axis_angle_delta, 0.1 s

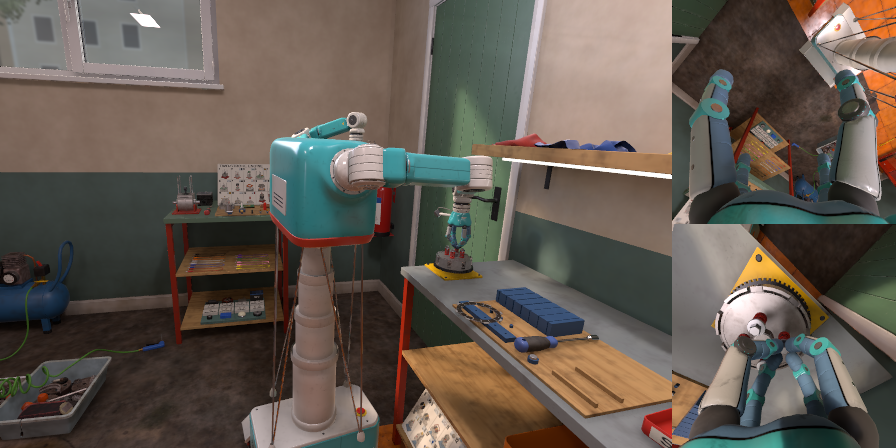R 523 -83 98, 0 0 -100, 98 -21 0, 9, tips 0 -10 121, 11 0 122, 0 12 122, -11 0 122. L 299 363 330, 0 0 -100, 0 -100 0, 126, tips 0 73 123, 73 0 123, 0 -73 123, -73 0 123. Base. Camera -366 -1096 482, 36 90 -24, 93 -36 3

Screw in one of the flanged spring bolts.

right position: 0.0 0.0 0.0; rotation: 0.00 0.00 1.00 27.4; gripper: 0.8; thumb: 0.0 0.0 0.0; index: 0.0 0.0 0.0; middle: 0.0 0.0 0.0; ring: 0.0 0.0 0.0
left position: 0.0 0.0 0.0
base: 0.0 0.0 0.0
